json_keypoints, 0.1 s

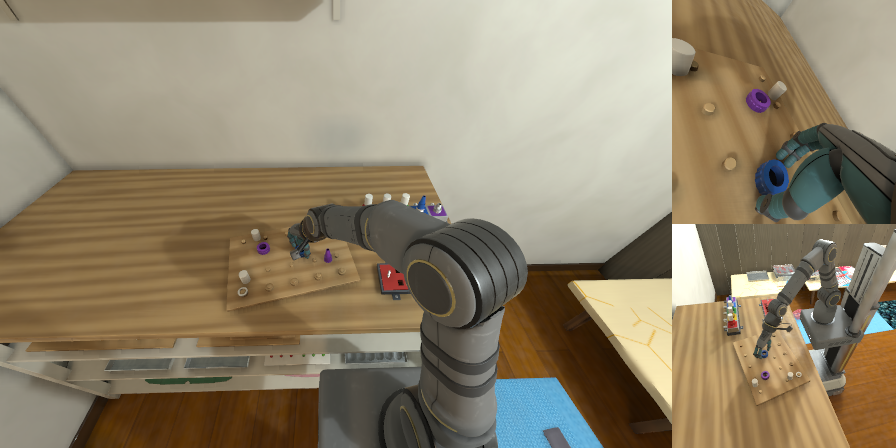R 465 244 28, 0 0 -100, 80 60 0, 43, tips 12 11 105, 20 67 105, 5 67 105. Base. Camera 20 157 583, 70 -2 -72, -3 -100 0
{"arm": {"points": [465.0, 243.9, 147.9, 439.9, 224.6, 27.9, 490.6, 262.7, 27.9], "thumb": [12.3, 11.0, 104.7], "index": [19.9, 66.8, 105.1], "middle": [5.0, 67.2, 105.0]}, "base": [0.0, 0.0, 0.000]}

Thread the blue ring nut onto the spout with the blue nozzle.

{"arm": {"points": [464.6, 243.6, 145.0, 439.6, 224.4, 24.9, 490.3, 262.5, 25.0], "thumb": [12.4, 10.9, 104.7], "index": [19.9, 66.9, 105.1], "middle": [4.9, 68.2, 105.0]}, "base": [0.1, -0.1, 0.000]}
